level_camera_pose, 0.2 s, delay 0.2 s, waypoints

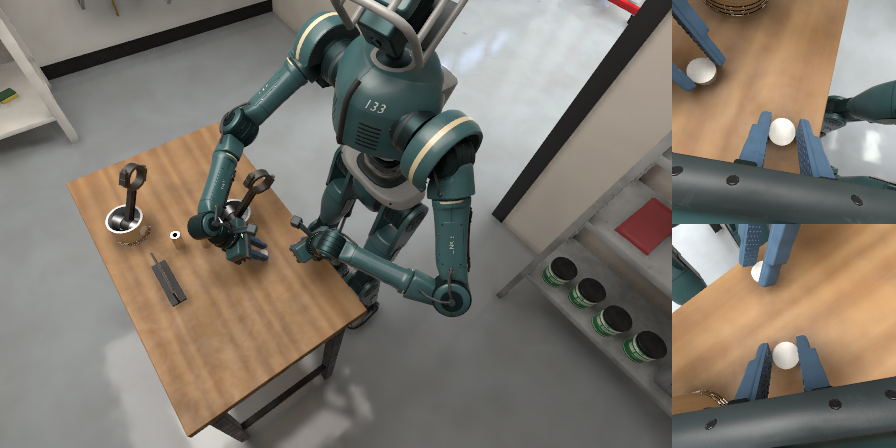R -136 989 534, 59 80 12, 19 1 -98, 28. L -34 989 564, -39 80 46, 75 -1 66, 28. Base. Camera 1876, 6 84 54, 100 -7 0
R466747383559580512519501402028 L491747391461580546575499566028 B500500500

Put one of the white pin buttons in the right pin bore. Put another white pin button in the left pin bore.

R466747383560579512519500402000 L491747391461580545575499566000
